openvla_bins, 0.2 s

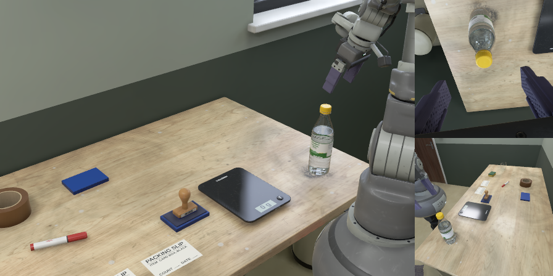R 357 -153 1374, -24 71 67, -71 35 -62, 91. Camera 828, -1 -88 -48

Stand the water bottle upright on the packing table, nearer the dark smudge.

done
